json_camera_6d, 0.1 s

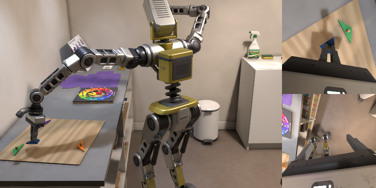R 141 -379 2264, 3 94 35, 83 -22 51, 110. L -514 211 1539, -13 97 21, -65 -25 72, 11. Base. Camera 794, -3 -94 -35
{"right": {"position": [0.141, -0.379, 2.264], "rotation": [-0.558, -0.274, 0.784, 0.830, -0.218, 0.514], "gripper": 0.110}, "left": {"position": [-0.514, 0.211, 1.539], "rotation": [-0.752, 0.044, -0.658, -0.647, -0.245, 0.722], "gripper": 0.011}, "base": [0.000, 0.000, 0.000]}

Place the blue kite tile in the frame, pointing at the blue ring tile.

{"right": {"position": [0.141, -0.379, 2.264], "rotation": [-0.558, -0.274, 0.783, 0.830, -0.218, 0.514], "gripper": 0.110}, "left": {"position": [-0.504, 0.196, 1.576], "rotation": [-0.893, -0.024, -0.449, -0.421, -0.309, 0.853], "gripper": 0.000}, "base": [0.000, 0.000, 0.000]}
